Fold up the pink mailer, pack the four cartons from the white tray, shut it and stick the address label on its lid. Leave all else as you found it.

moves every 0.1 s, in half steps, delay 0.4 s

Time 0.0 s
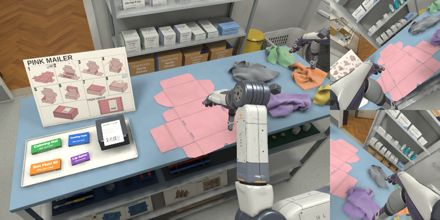C547 R640634449500600500466500594096t515488623i521606624m504606625r487607622l472604602e727613430 L551649384500600500534500406096t515512623i521394624m504394625r487393622l472396602e560647293

hold
B500502500
B500508500
B500517500
B500526500
B500534500
B500541500
B501548500
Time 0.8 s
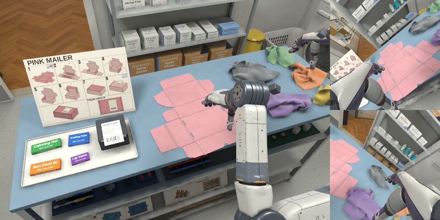C547 R638634448500600500466500594096t515488623i521606624m504606625r487607622l472604602e726613429 L550649384500600500534500406096t515512623i521394624m504394625r487393622l472396602e558647293

B501555501
B500560501
B500564500
B501568500
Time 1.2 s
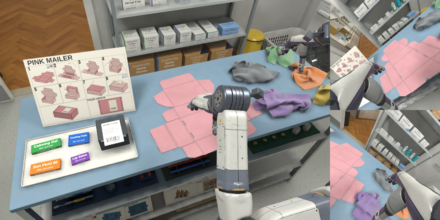C547 R624634443500600500466500594096t515488623i521606624m504606625r487607622l472604602e714613425 L535649379500600500534500406096t515512623i521394624m504394625r487393622l472396602e546647288

B501572500
B500572501
B500574501
B501573500
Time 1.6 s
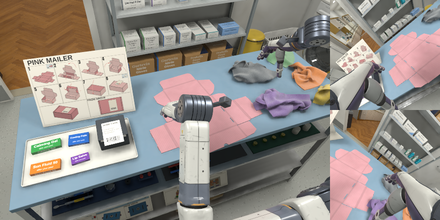C547 R599634434500600500466500594096t515488623i521606624m504606625r487607622l472604602e690613417 L510649370500600500534500406096t515512623i521394624m504394625r487393622l472396602e523647280

B501572500
B500569500
B500565501
B501561500
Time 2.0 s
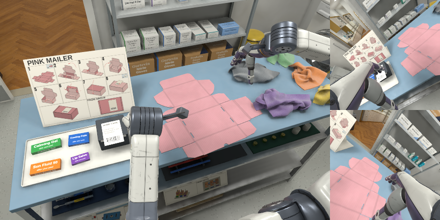C547 R570634424500600500466500594096t515488623i521606624m504606625r487607622l472604602e661613407 L481649359500600500534500406096t515512623i521394624m504394625r487393622l472396602e494647270

B501557500
B500550500
B500543501
B501536500
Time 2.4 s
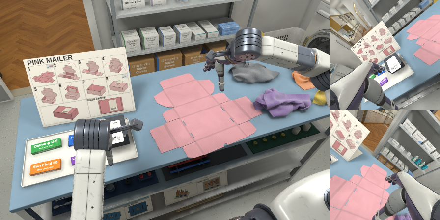C547 R543634414500600500466500594096t515488623i521606624m504606625r487607622l472604602e634613397 L454649350500600500534500406096t515512623i521394624m504394625r487393622l472396602e466647260

B501528500
B500520500
B500511500
hold
